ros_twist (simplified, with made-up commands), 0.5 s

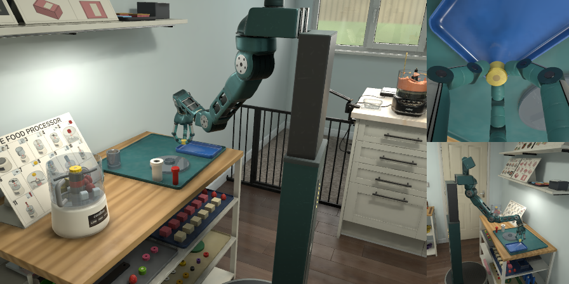R 510 -344 63, 0 -1 -100, -31 95 -1, 23, tips 0 -21 152, 16 9 152, -17 10 152. Base. Camera -258 1192 699, 35 -87 -35, -93 -38 2

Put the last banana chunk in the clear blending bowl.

twist: {linear: {x: 0.046, y: 0.217, z: 0.144}, angular: {x: 0.01, y: 0.00, z: 0.50}}
gripper: {position: 0.008}
thumb: {thumb_x: 0.000, thumb_y: 0.000, thumb_z: 0.000}
index: {index_x: 0.000, index_y: 0.000, index_z: 0.000}
middle: {middle_x: 0.000, middle_y: 0.000, middle_z: 0.000}
cmd_vel: {linear: {x: 0.000, y: 0.000}, angular: {z: 0.000}}
